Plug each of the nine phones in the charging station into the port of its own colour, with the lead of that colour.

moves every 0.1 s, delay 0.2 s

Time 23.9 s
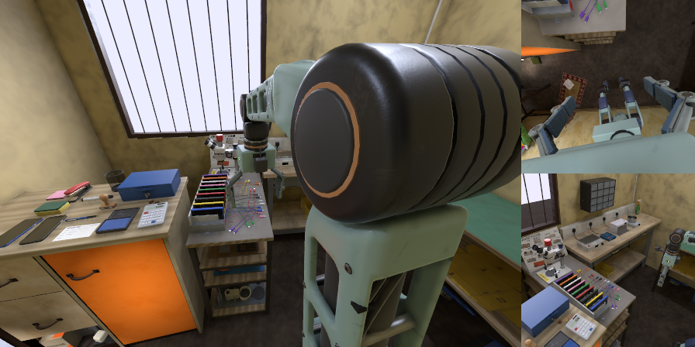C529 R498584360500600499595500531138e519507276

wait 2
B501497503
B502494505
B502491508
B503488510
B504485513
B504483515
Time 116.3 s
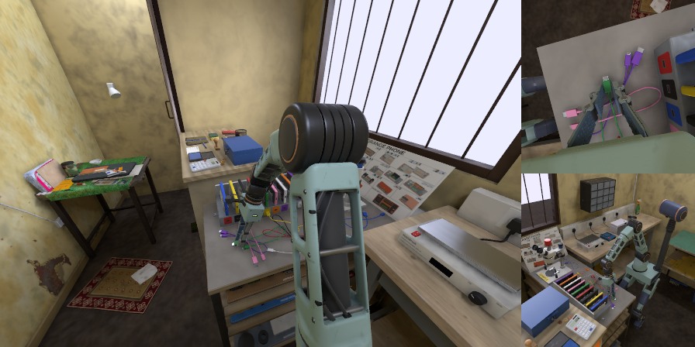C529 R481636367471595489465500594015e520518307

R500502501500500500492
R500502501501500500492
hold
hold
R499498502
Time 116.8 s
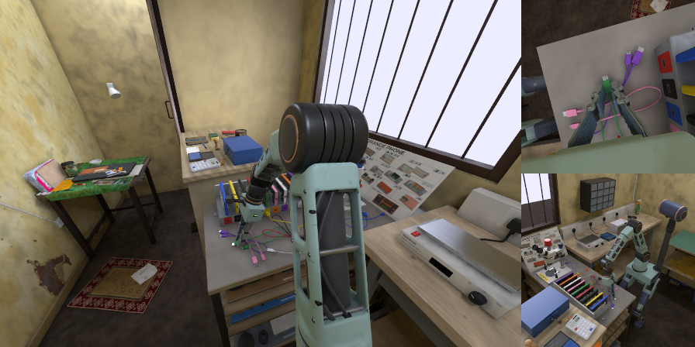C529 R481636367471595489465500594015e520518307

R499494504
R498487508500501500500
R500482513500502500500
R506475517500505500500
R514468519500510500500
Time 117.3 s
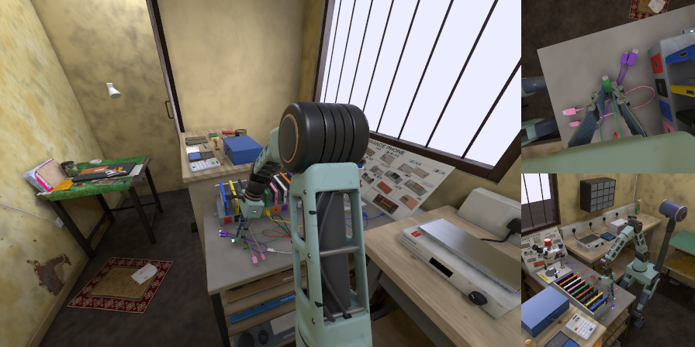C529 R481631371471595490467500594015e519517307

R525463518501516499500
R533463515501522499500
R542464513502528499500
R548468514502533499500
R551479515501536499500
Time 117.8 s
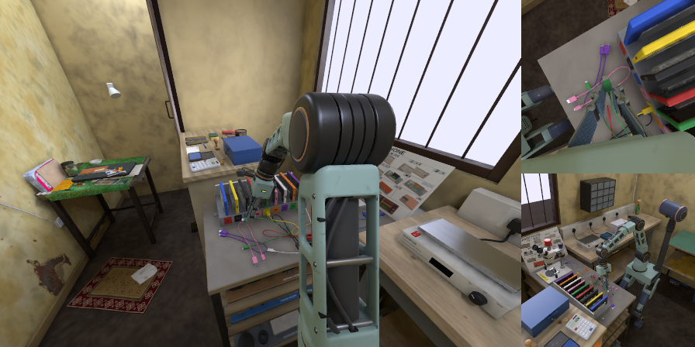C529 R496612380471596502501498600015e523513297

R552489518500538499500
R550501520500537500500
R550511521500537501500
R546520522501535501500
R544526523502533502500
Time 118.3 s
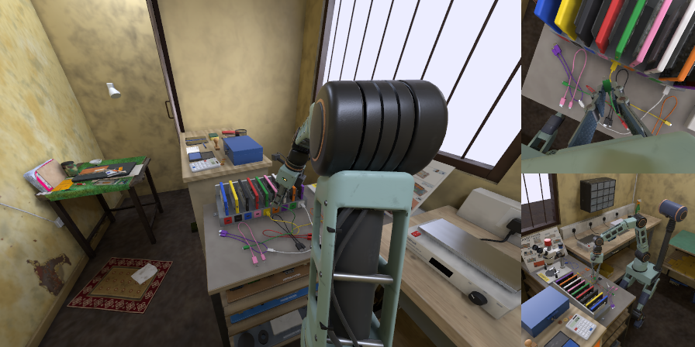C529 R523608389479596520564498577015e526511294

R538528522502528502500
R532528520502523502500
R522527518502517501500
R515524516502512501500
R507519512501506500500
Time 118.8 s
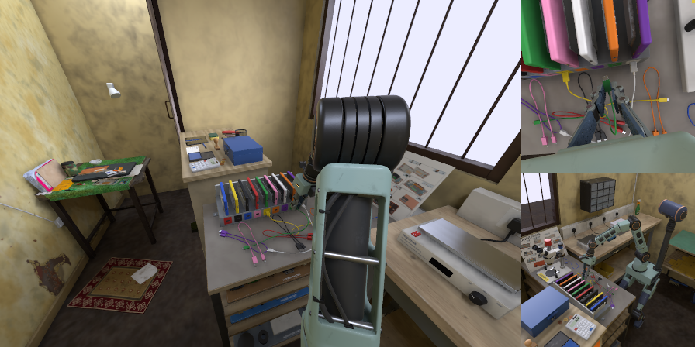C529 R542622400488594531593500537015e529516305

R501514507501502500500
R498509504
R498505501
hold
R500501500
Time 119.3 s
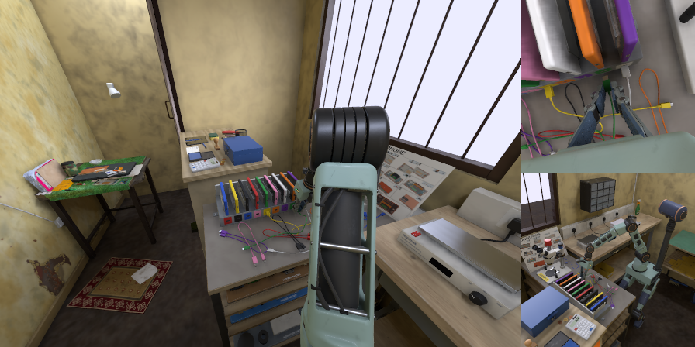C529 R543629404489594533595500531015e529519310

hold
hold
hold
hold
hold
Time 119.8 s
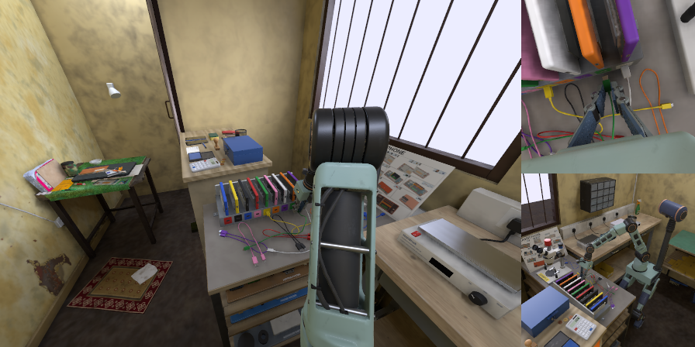C529 R543630404489594533595500532015e529519310

hold
R499499501500501500500
R498499503
R498499504
R498500505
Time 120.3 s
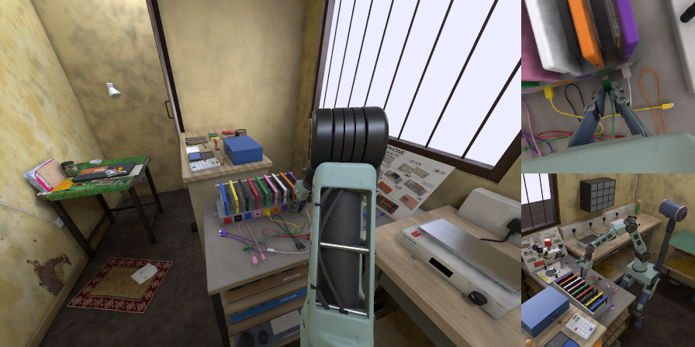C529 R543629405489594533595500531015e529519310

R498500505
R498500505
R499500505
R498500506e495502503
R498500507
